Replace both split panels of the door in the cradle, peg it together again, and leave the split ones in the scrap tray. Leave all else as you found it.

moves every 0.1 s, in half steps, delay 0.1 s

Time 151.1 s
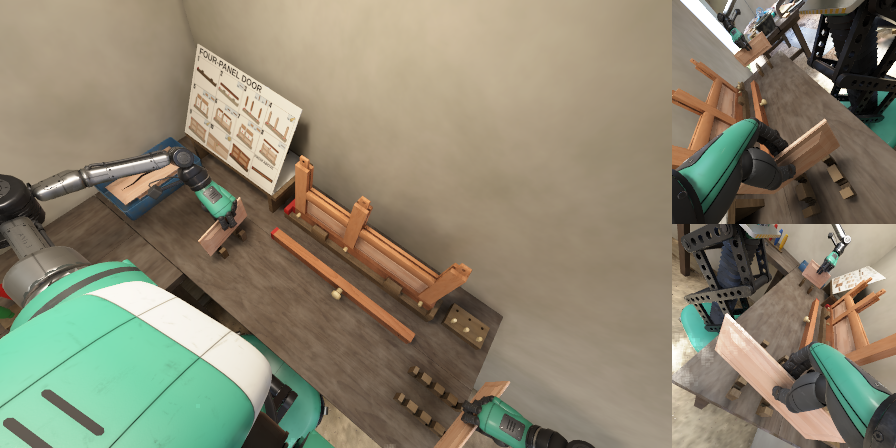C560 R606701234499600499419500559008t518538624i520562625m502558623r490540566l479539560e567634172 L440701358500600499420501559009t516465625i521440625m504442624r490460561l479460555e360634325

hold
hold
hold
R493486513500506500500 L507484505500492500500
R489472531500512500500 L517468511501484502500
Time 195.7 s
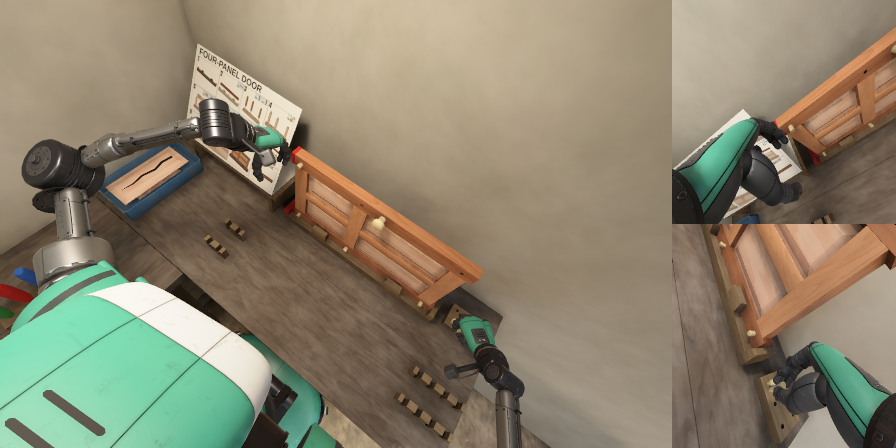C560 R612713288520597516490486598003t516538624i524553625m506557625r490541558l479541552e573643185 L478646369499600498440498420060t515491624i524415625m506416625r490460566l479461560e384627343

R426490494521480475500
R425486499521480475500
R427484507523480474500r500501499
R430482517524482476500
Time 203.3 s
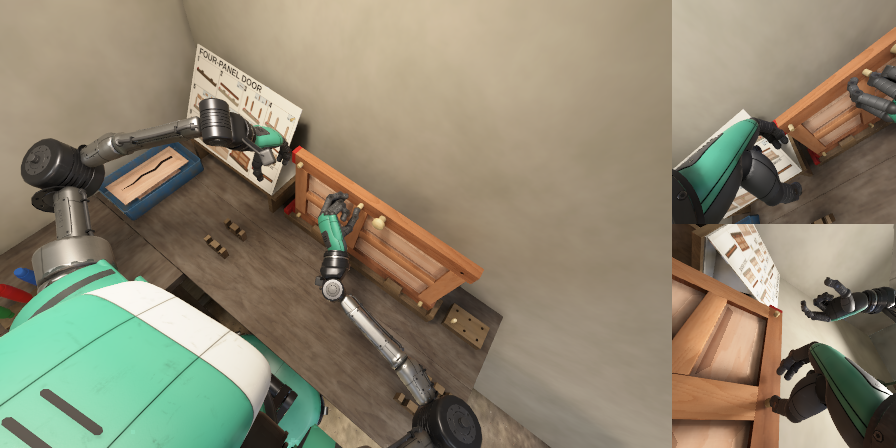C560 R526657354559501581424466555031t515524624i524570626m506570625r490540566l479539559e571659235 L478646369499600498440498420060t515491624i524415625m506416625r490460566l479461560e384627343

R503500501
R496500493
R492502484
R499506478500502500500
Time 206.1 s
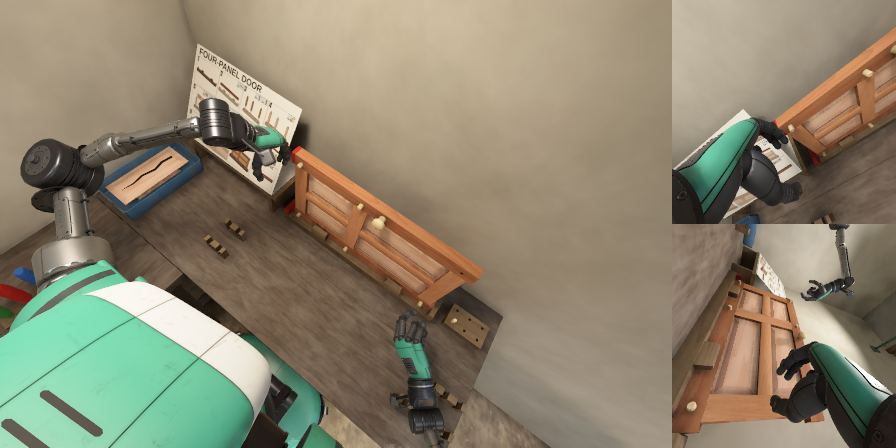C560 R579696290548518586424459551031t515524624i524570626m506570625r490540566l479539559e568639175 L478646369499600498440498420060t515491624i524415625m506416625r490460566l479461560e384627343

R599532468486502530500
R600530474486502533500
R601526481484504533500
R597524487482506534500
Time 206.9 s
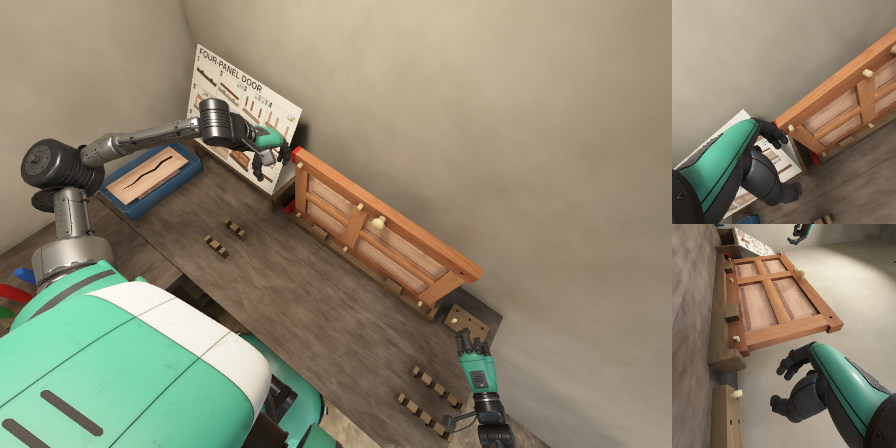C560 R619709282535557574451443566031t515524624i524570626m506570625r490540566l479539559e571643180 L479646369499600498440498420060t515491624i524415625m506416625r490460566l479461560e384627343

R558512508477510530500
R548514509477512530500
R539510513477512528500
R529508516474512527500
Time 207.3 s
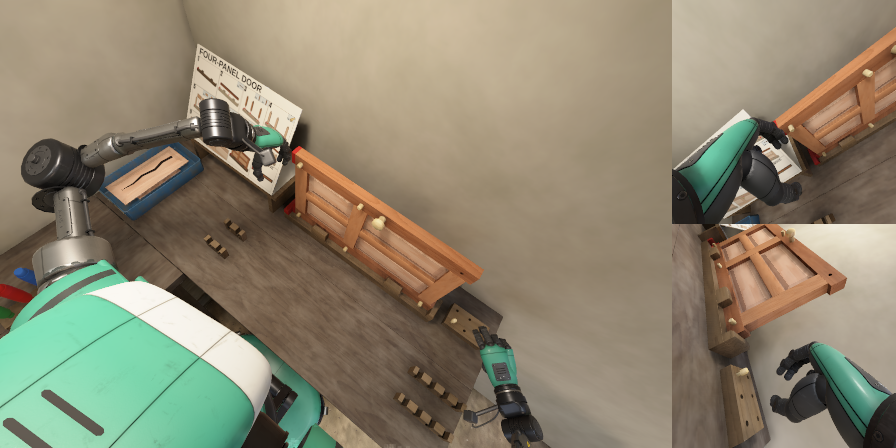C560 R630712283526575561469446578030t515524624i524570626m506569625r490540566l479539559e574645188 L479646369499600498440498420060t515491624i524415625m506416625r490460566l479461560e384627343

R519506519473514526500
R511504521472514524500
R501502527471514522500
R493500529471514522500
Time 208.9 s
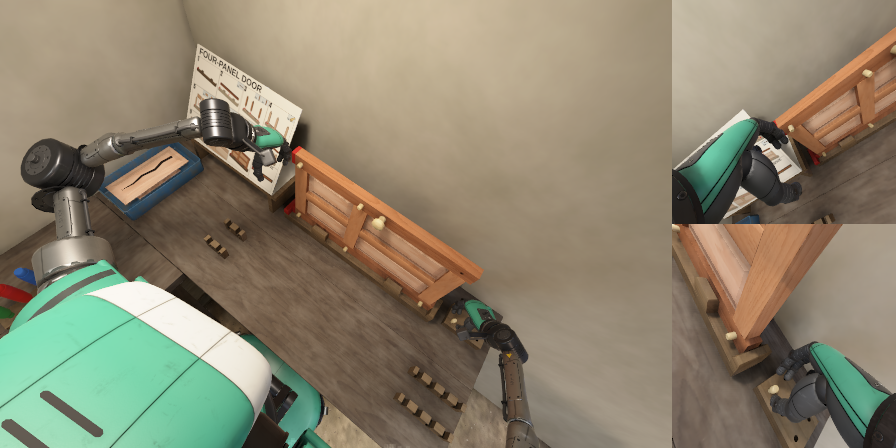C560 R621721299498600499510502599030t515524624i524570626m506569625r490540566l479539559e579634215 L479646369499600498440498420060t515491624i524415625m506416625r490460566l479461560e384626343

hold
hold
R503506501502502499500t500504500i500494500m500495500
R504514503
R504522503t500504500i500494500m500495500
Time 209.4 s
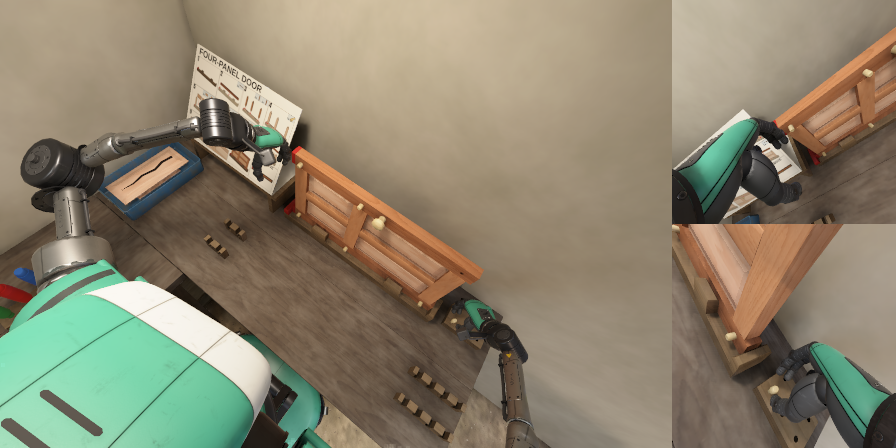C560 R621721300498600499511501599029t515525624i524568626m506568625r490540566l479539559e579634215 L478646369499600498440498420060t515491624i524415625m506416625r490460566l479461560e384626343

R504528500501500497500t500504500i500494500m500495500
R502524499t500504500i500494500m500495500
R500516500t500504500i500494500m500495500
R500508500t500504500i500493500m500495500
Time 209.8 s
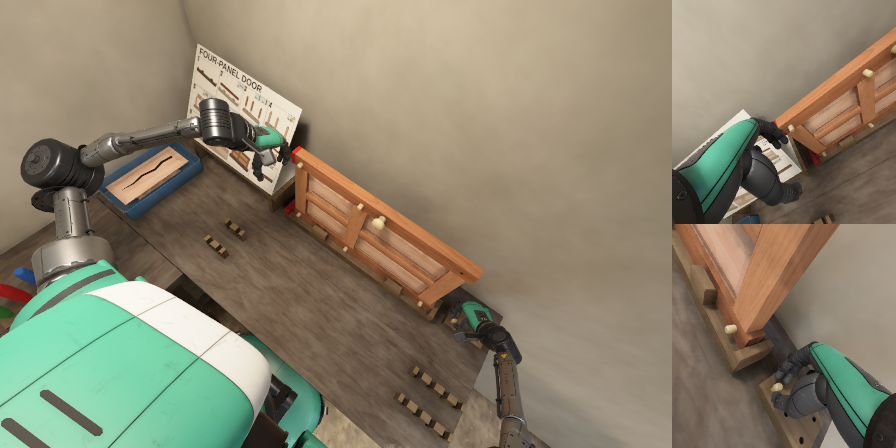C560 R622726300499600500511500599016t515530624i524560626m506561625r490540566l479539559e579637216 L479646369499600498440498420060t515491624i524415625m506416625r490460566l479461560e384626343

Rt500504500i500493500m500495500
Rt500504500i500494499m500495500
Rt500501500i499497499m500499500
R500498500t500507497i499496498m500498498
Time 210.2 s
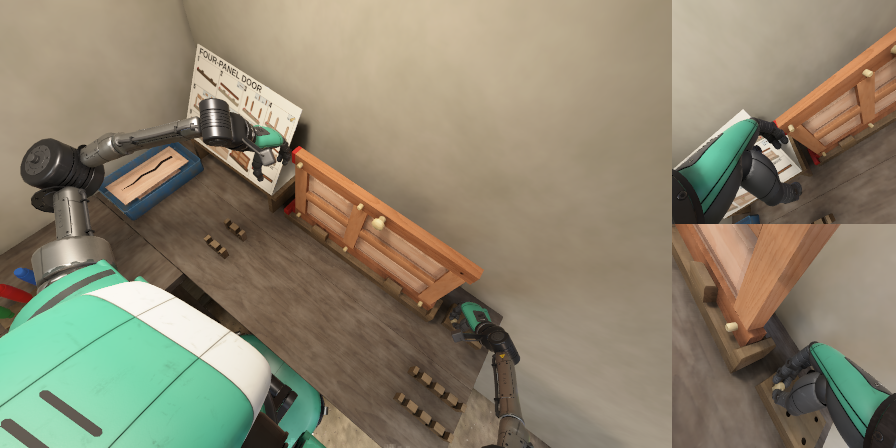C560 R622727300499600500511500599006t515534625i524553626m506556626r490540566l479539559e579638217 L478646369499600498440498420060t515491624i524415625m506416625r490460566l479461560e384626343

R500484500t501514495i498494498m500495497r500500497l500500497
R499468498t501515495m499494497l501500497
R499448498t501511497r500500497
R502438490502500499500r500500497l501501498e502478465
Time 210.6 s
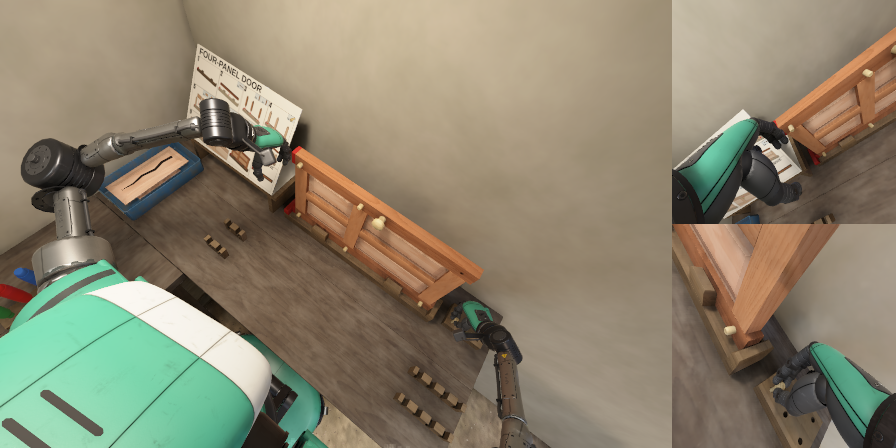C560 R622724300499600500511500599004t515536624i524552626m506556625r490540563l479539557e579636216 L479646369499600498440498420060t515491624i524415625m506416625r490460566l479461560e384626343

R508446460508496489500t501509497m500494497l501500498e498484428
R511464431513490477500t501510497r500500497l500500498
R508470426519488472500t501512496i498493497m500493496r500500497l500500498
R502472436520488469500t501513496l500500498
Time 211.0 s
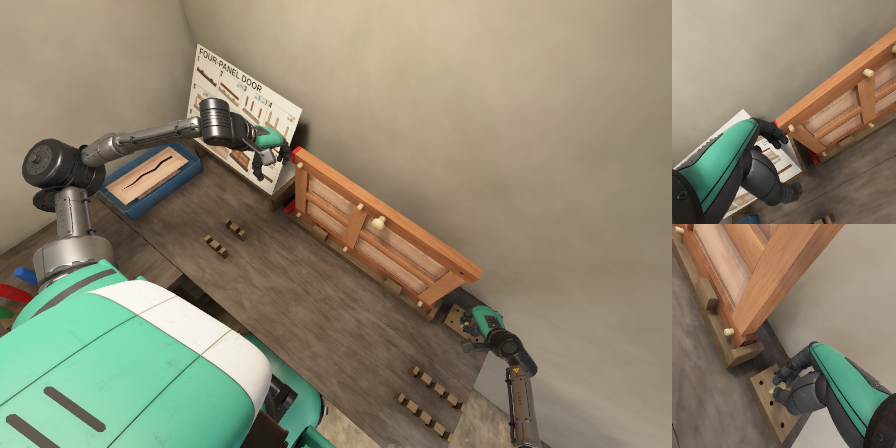C560 R623714293508600505508494600003t515536624i524552626m506556625r490540560l479540555e579632202 L479646369499600498440498420060t515491624i524415625m506416625r490460566l479461560e384627343

R492466459520488469500t501515495i498493497m500492496r500501498l500501498 L500500500
R483462480520486469500l500501498
R476458497518486470500i498493497m500491496r499501498
R471456504518488470500r499501499l500501499
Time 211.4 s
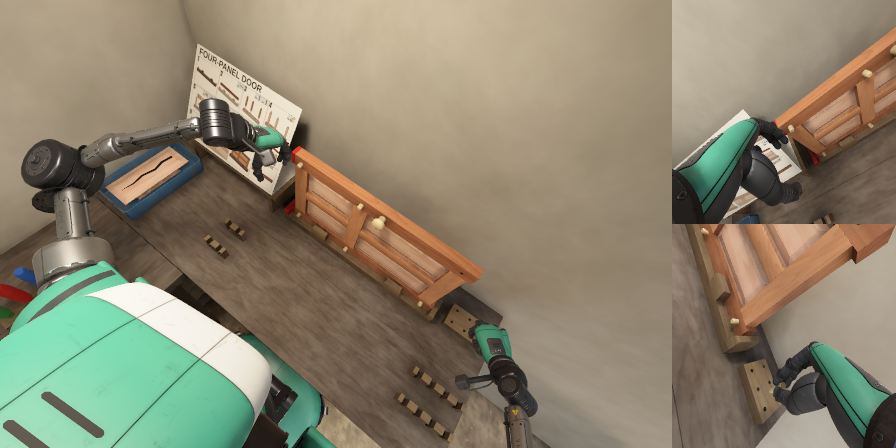C560 R623706284528593521495479598002t515537624i524551625m506556625r491541558l479541552e573634183 L479645369499600498440498420060t515491624i524415625m506416625r490460566l479461560e384627343

R465454512520488469500
R463454515520488469500
R458452520519486467500m500490496r500502499
R456452523520486469500
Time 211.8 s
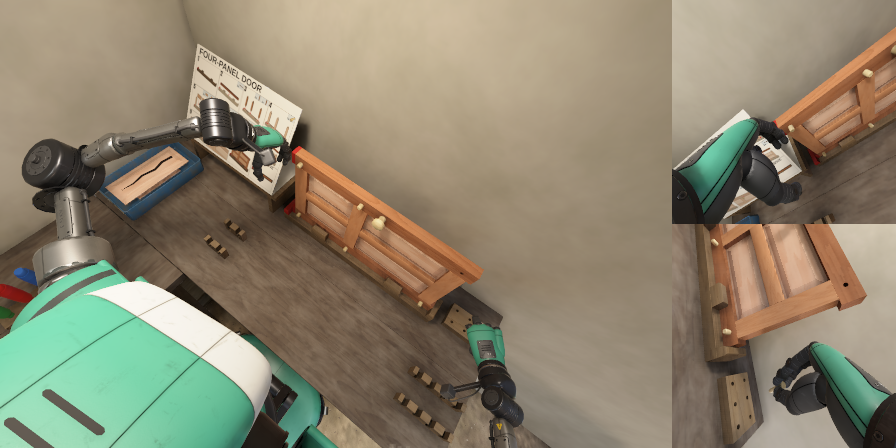C560 R617696286546581537481468593002t515537624i524551625m506556625r490542557l478542551e568636174 L479646369499600498440498420060t515491624i524415625m506416625r490460566l479461560e384627343

R454454524518486470500
R453454523518486470500e493498486
R452452521520486469500e491496487
R449452520523486470500e494498489
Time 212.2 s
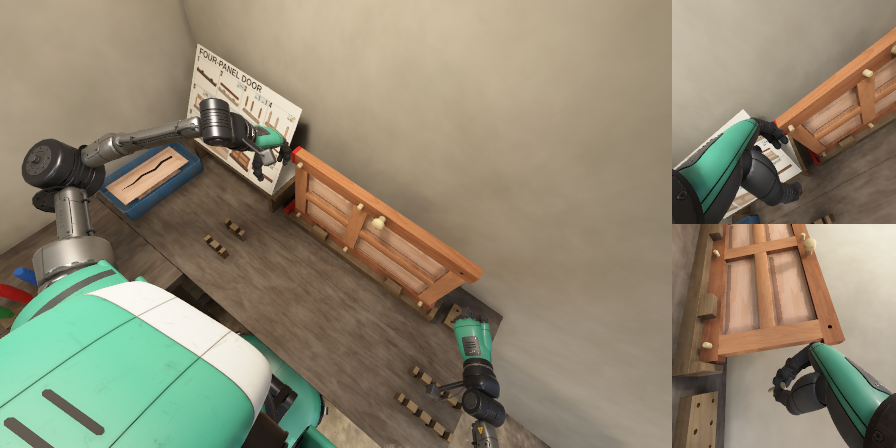C560 R608686291558563552464463585002t515537624i524551625m507556625r490543556l478542551e565637170 L479646369499600498440498420060t515491624i524415625m506416625r490460566l479461560e384627343

R449454516523486470500e493500490
R450458513520486469500
R451456510521486471500
R450460504521486471500
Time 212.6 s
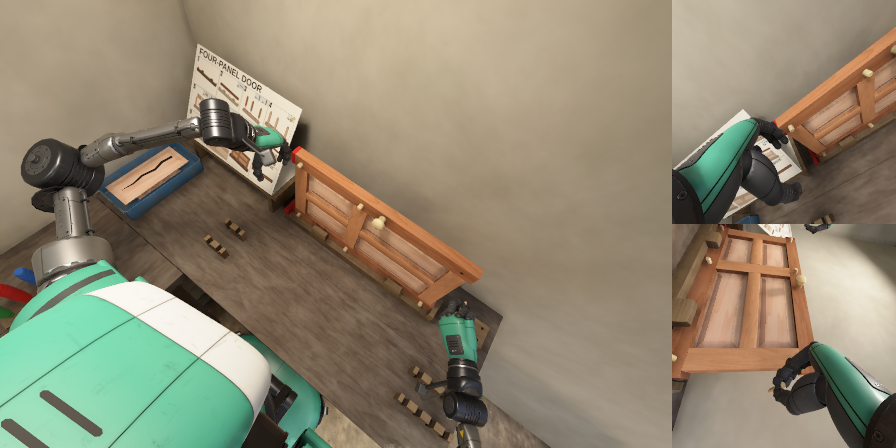C560 R597675295563539566447460575002t515537624i524551625m507556625r490543556l478542551e564636167 L479646369499600498440498420060t515491624i524415625m506416625r490460566l479461560e384626343

R453458500523486470500
R454460499523486470500
R463462506520486474500
R474468516517488477500
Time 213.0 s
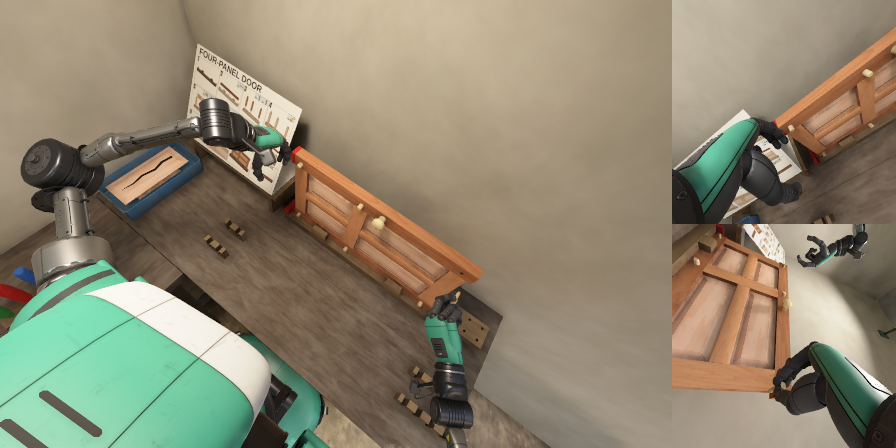C560 R587665296562514577431462562002t515537624i524551625m507556625r490543556l478542551e562636165 L479646369499600498440498420060t515491624i524415625m506416625r490460566l479461560e384626343

R496480527512492484500i498494498m499489495
R514492531
R514498522
hold
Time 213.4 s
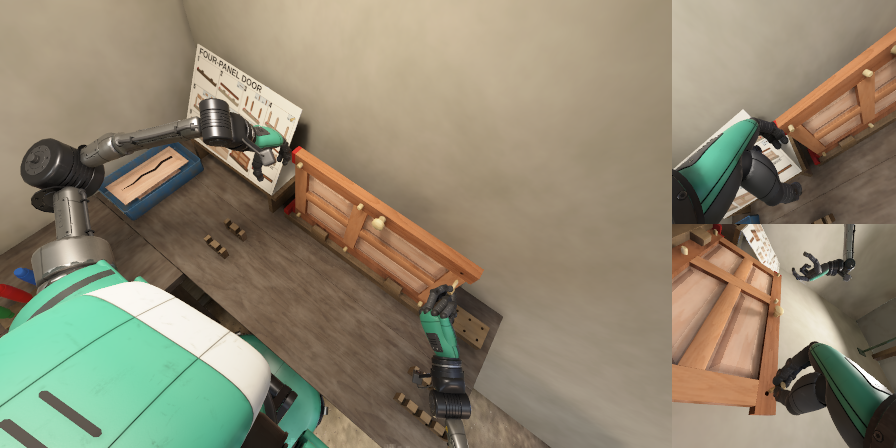C560 R585660301558500581424465555002t516537624i524551626m506556625r490543556l478542551e565636170 L479646369499600498440498420060t515491624i524415625m506416625r490460566l479461560e384626343

hold
hold
hold
R505498502502498499500
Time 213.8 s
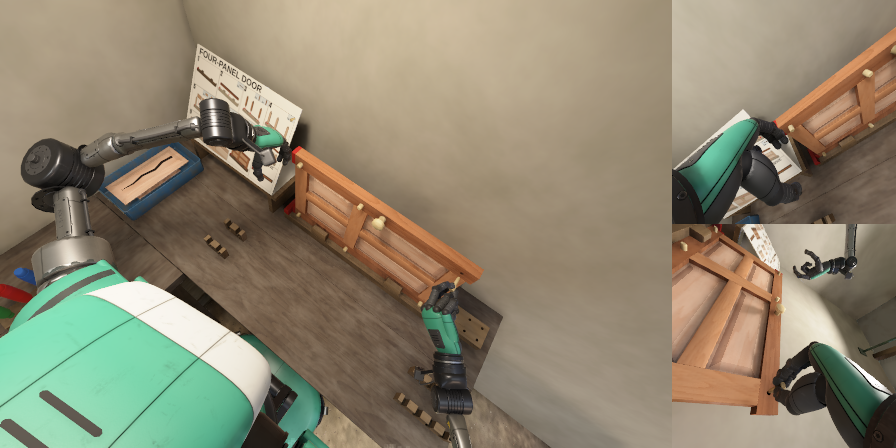C560 R586660302558500581424465555002t516537624i524551626m506556625r490543556l478542551e566636171 L479646369499600498440498420060t515491624i524415625m506416625r490460566l479461560e384626343

R510498506504494495500
R508498507504492495500
R505498504504492498500
R504498503
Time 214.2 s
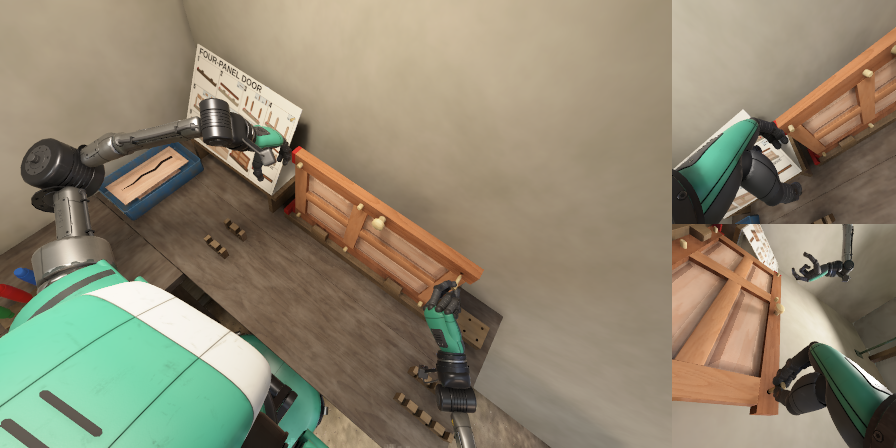C560 R587660303555497583421466551002t516537624i524551626m506556625r490543556l478542551e567636172 L479646369499600498440498420060t515491624i524415625m506416625r490460566l479461560e384626343

R503498501502498499500
R503498505
R506500508
R508500511
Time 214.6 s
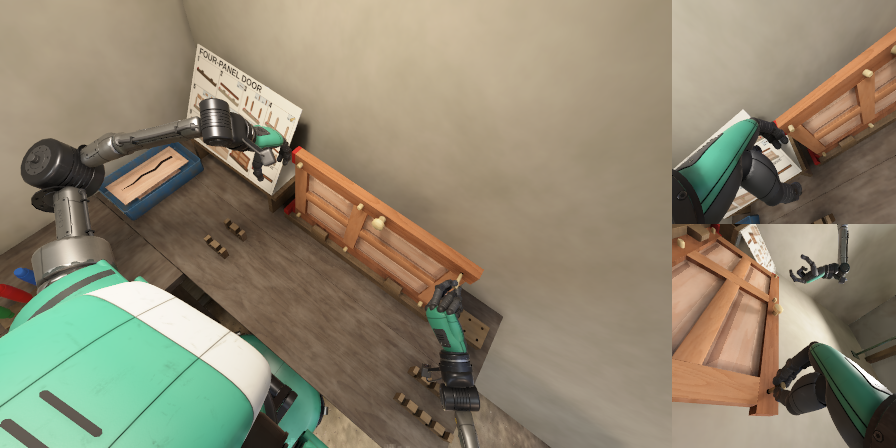C560 R588659303553496585420465549002t516537624i524551626m506556625r490543556l478542551e568636173 L479646369499600498440498420060t515491624i524415625m506416625r490460566l479461560e384626343

R507500510
hold
R501498502
Rt500514495i499495498m499489494
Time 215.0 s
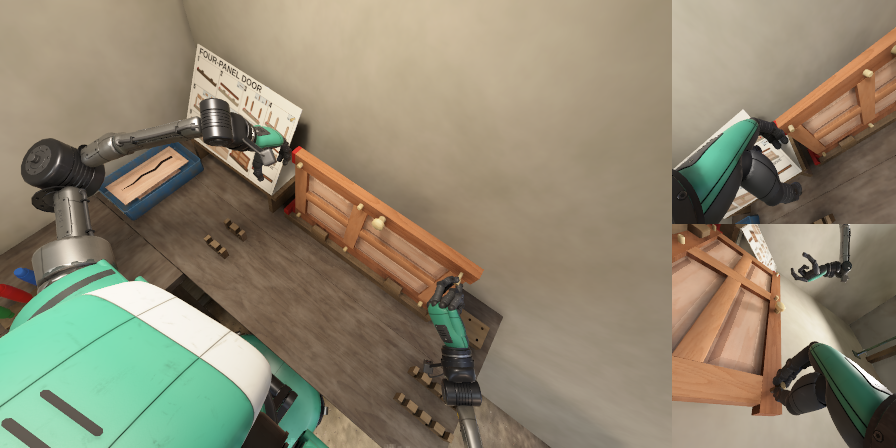C560 R589659305553496585420465549002t516537624i524551626m506556625r490543556l478542551e569636175 L479646369499600498440498420060t515491624i524415625m506416625r490460566l479461560e384626343

hold
hold
R504500507498504501500
R507498512496508502500
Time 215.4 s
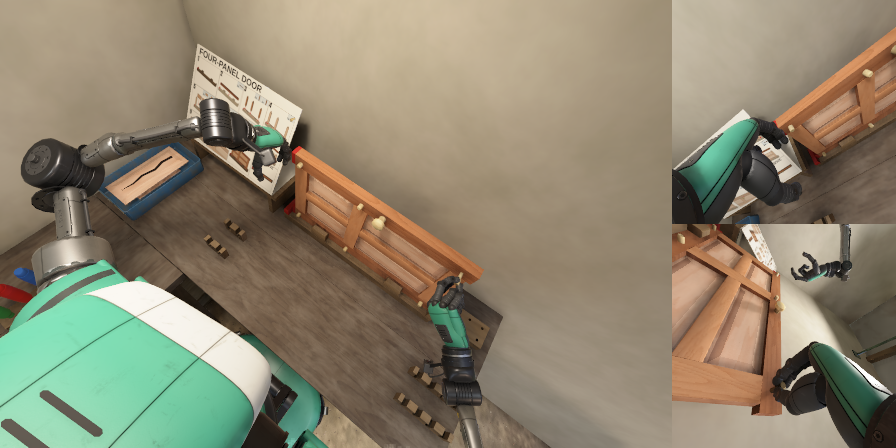C560 R589659305554496584420465549002t516537624i524551625m506556625r490543556l478542551e569636175 L479646369499600498440498420060t515491624i524415625m506416625r490460566l479461560e384626343

R508498516495510503500
R509498518496512505500
R509498518496512505500
R507498514495510503500
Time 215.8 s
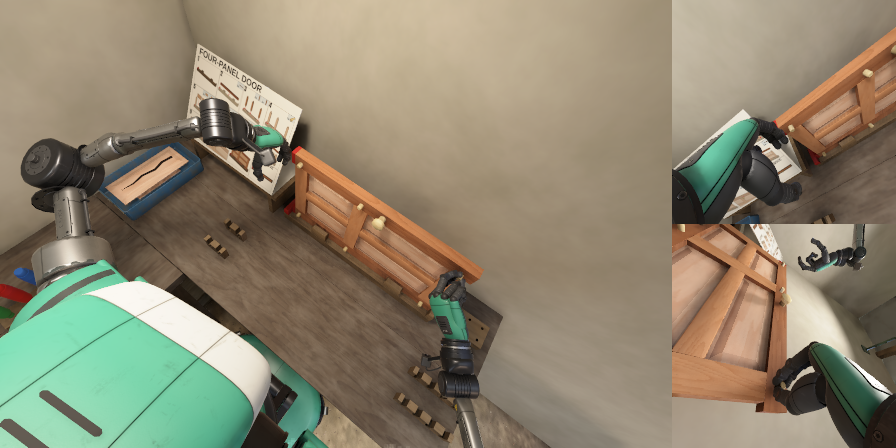C560 R591659309560500580425465556002t516537624i524551625m506556625r490543556l478542551e570636178 L479646369499600498440498420060t515491624i524415625m506416625r490460566l479461560e384626343

R505500509
hold
hold
Rt499511496i499497499m500492496
Rt500504499i500499500m500497499
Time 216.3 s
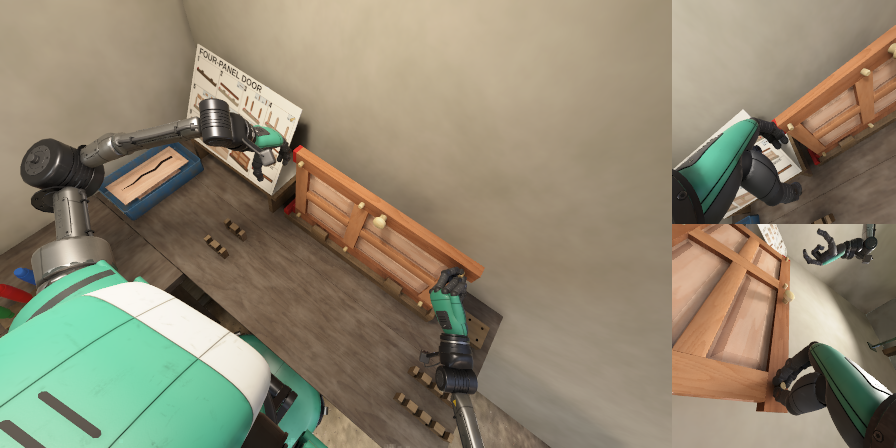C560 R592659310563502578427465559002t516537624i524550625m506556625r490543556l478542551e571635179 L479645369499600498440498420060t515491624i524415625m506416625r490460566l479461560e384626343

R500500500t500499500i500501500m500501500
Rt500499500i500501500m500501500
Rt500499500i500502500m500502500
Rt500498500i500503500m500502500
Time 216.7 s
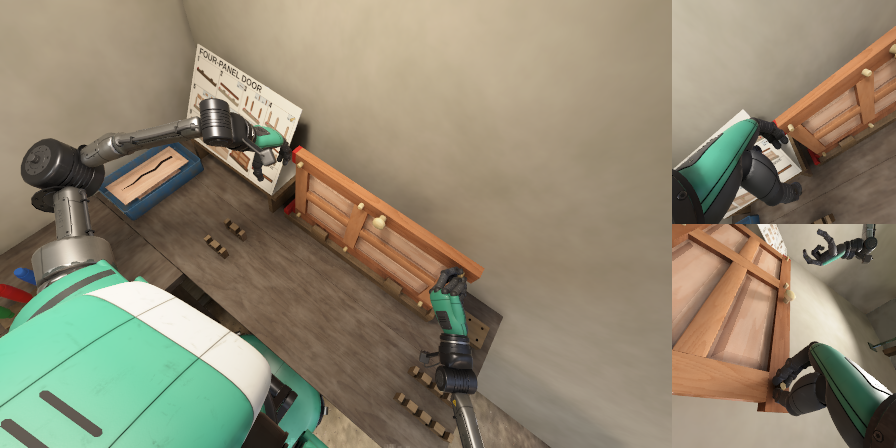C560 R592659310563502578427465559005t516534624i524551625m506557625r490543556l478542551e571635179 L479646369499600498440498420060t515491624i524415625m506416625r490460566l479461560e384626343

Rt500494500i501510501m500506500r500499501l500499501
Rt500489500i501517500m500512500r500499502l500498504
Ri499519499m500510500r500498506l500499503
Rt500496500i498517498r500499504l501499505
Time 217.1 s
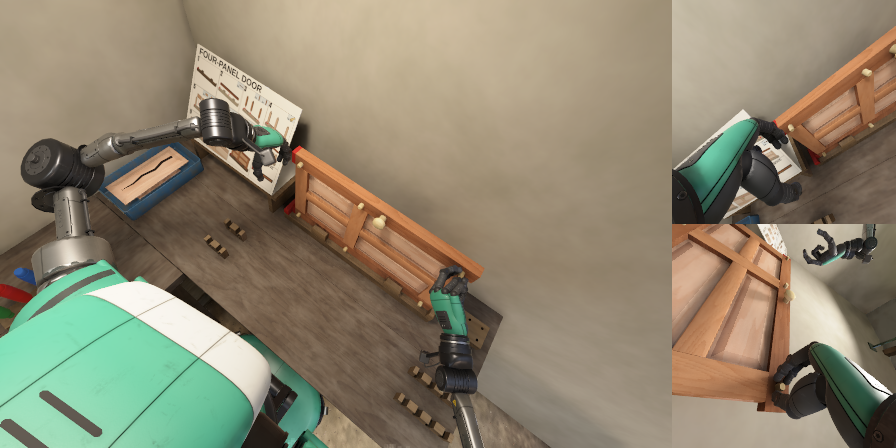C560 R592659310563502578427465559019t516529624i525560626m506564625r490542557l478540552e571635179 L479646369499600498440498420060t515491624i524415625m506416625r490460566l479461560e384626343

Ri497512498r500499507
Ri499500500r500499505l501499504
R499500498i501494501m501500500r500499503l500500502
R493500490r500500501l500500502
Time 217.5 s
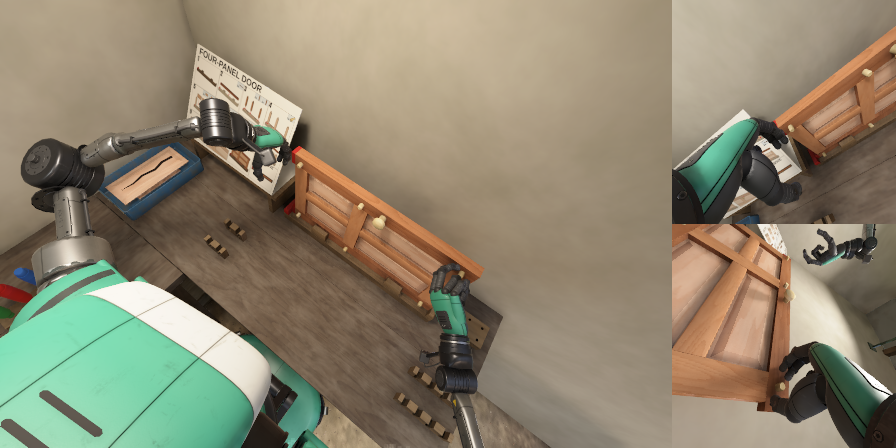C560 R592659310563502578427465559034t516524624i522576624m506569625r490540565l479539558e571635179 L479646369499600498440498420060t515491624i524415625m506416625r490460566l479461560e384626343

R485500481i501496501r500500501
R482500475
R483498477
R490498485
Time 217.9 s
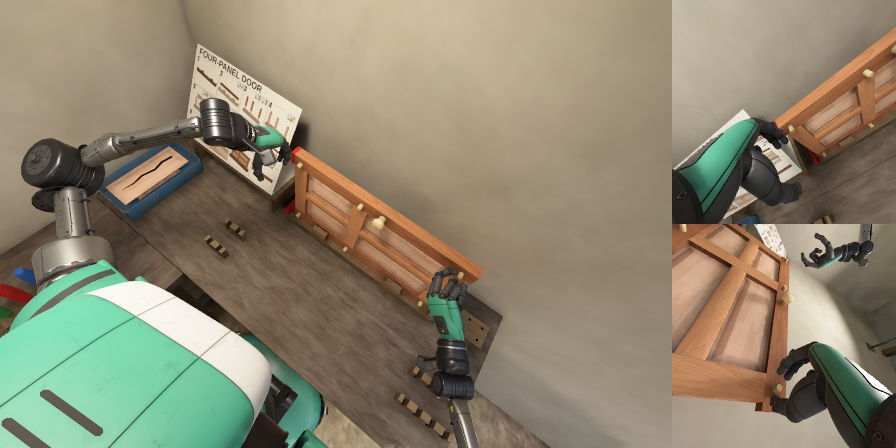C560 R590659307563502578427465560030t516525624i524570625m507569625r490540566l478539560e569636175 L479646369499600498440498420060t515491624i524415625m506416625r490460566l479461560e384626343

hold
hold
hold
R502500483t499494500i500506500m500506500
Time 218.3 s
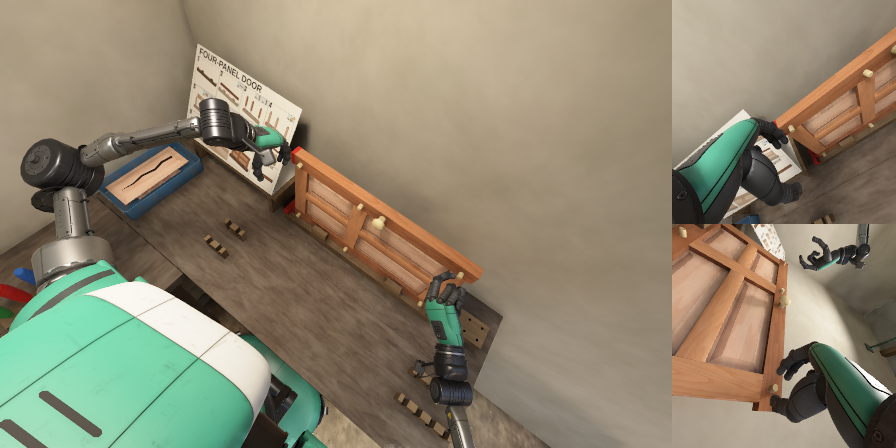C560 R589659305563502578427465559030t516525624i524569625m507569625r490540566l478539560e568636174 L479646369499600498440498420060t515491624i524415625m506416625r490460566l479461560e384626343

R505498463t499488500i500511500m500512500
R509494436t500486500i500514500m500514500
R512494416t500490500e441502432
R515494401e431498426
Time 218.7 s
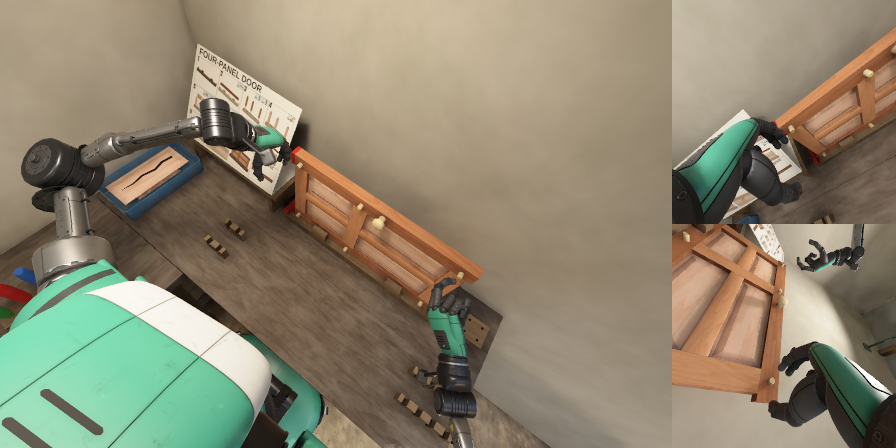C560 R590659298563502578427465559051t515515624i524580626m507580625r490540566l478539560e564636167 L479646369499600498440498420060t515491624i524415625m506416625r490460566l479461560e384626343

R516492399
R515490401
R513496409
R511496431
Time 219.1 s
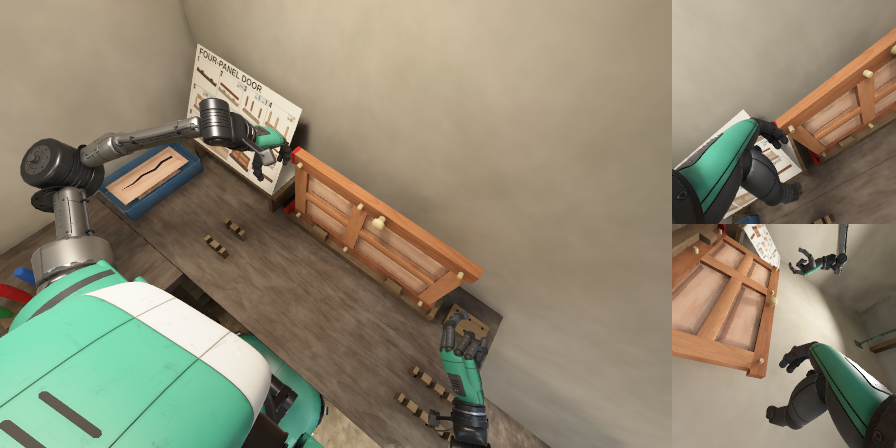C560 R593657277562502578427465559060t515510624i524584625m507584625r490540566l478539560e549633153 L479645369499600498440498420060t515491624i524415625m506416625r490460566l479461560e384626343

R508496455
R507498478500502500500
hold
R500498500
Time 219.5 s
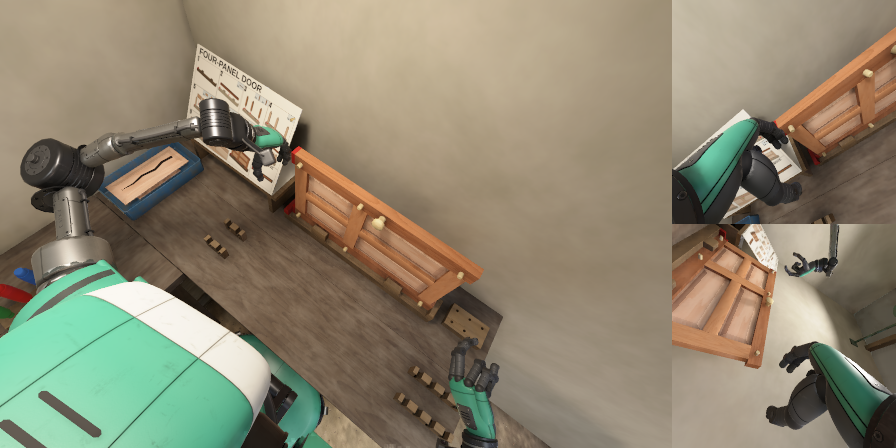C560 R594657266563503578427465559060t515510624i524584625m507584625r490540566l478539560e542628149 L479646369499600498440498420060t515491624i524415625m506416625r490460566l479461560e384626343

hold
hold
hold
hold
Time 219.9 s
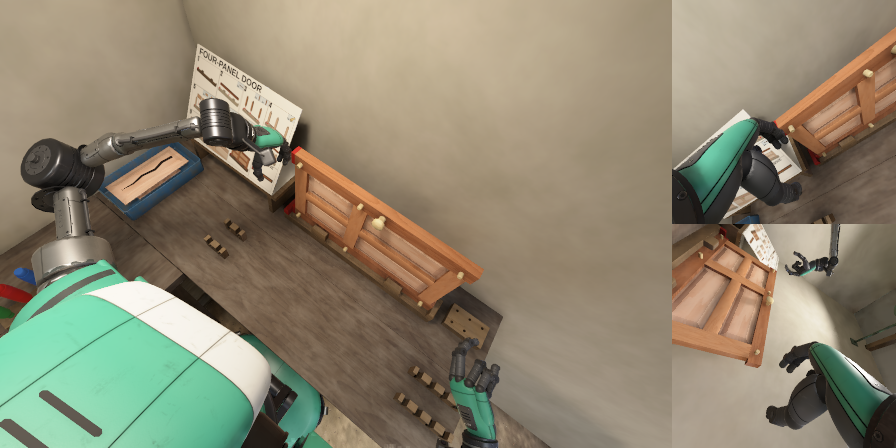C560 R594657266563503578428465560060t515510624i524584625m507584625r490540566l478539560e542628149 L479646369499600498440498420060t515491624i524415625m506416625r490460566l479461560e384626343

hold
hold
hold
hold
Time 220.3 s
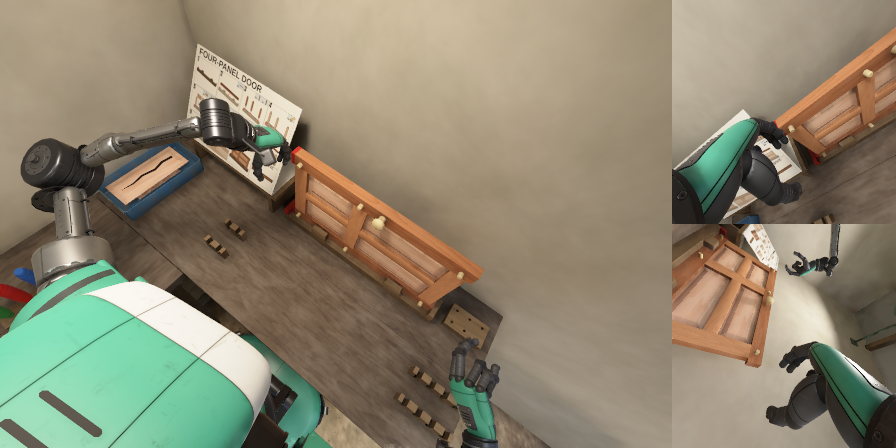C560 R595657266563502578428465560060t515510624i524584625m507584625r490540566l478539560e542628149 L479646369499600498440498420060t515491624i524415625m506416625r490460566l479461560e384626343

hold
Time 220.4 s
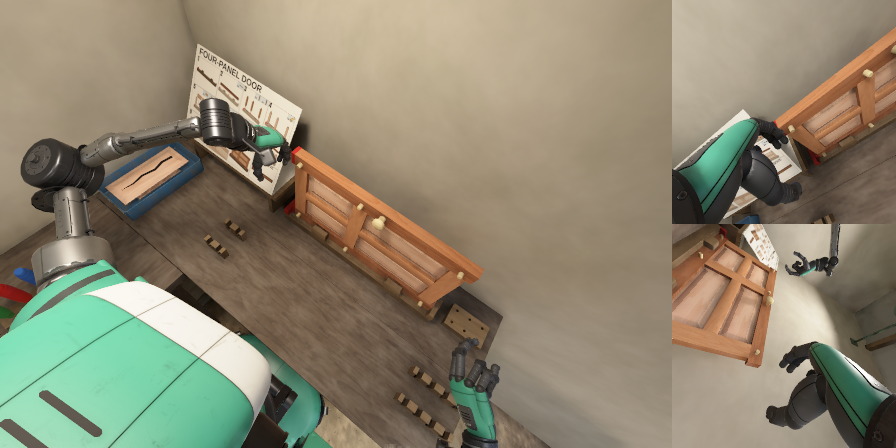C560 R595657266563502578428465560060t515510624i524584625m507584625r490540566l478539560e542628149 L479646369499600498440498420060t515491624i524415625m506416625r490460566l479461560e384626343

R500500500
done
